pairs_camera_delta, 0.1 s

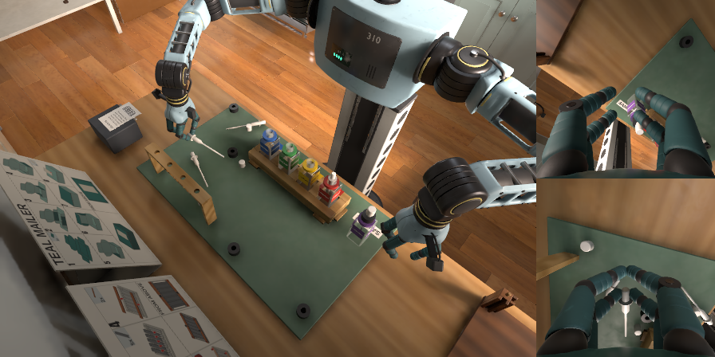R -257 -145 1024, -7 53 84, 51 -71 49, 0, tips 18 -5 130, 19 8 130, -19 12 132, -19 -12 131. L 274 137 674, 0 56 83, -100 -6 4, 24, tips 18 20 131, 19 -20 131, -19 -20 131, -19 20 131. Base. Camera 1659, 1 -56 -83

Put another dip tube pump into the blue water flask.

R: position x=+50 y=-29 z=-45 rotation rx=+7.4 ry=+3.5 rz=+20.1 grip=+1 thumb thumb_x=+0 thumb_y=+2 thumb_z=-1 index index_x=+0 index_y=-4 index_z=-2 middle middle_x=+0 middle_y=-6 middle_z=-3 ring ring_x=+0 ring_y=+7 ring_z=-3 | L: position x=+0 y=+0 z=+0 rotation rx=+0.0 ry=-0.1 rz=+0.0 grip=-1 thumb thumb_x=+0 thumb_y=+0 thumb_z=+0 index index_x=+0 index_y=+1 index_z=+0 middle middle_x=+0 middle_y=+0 middle_z=+0 ring ring_x=+0 ring_y=-1 ring_z=+0 | base forward=+0 left=+0 turn_left=+0.0
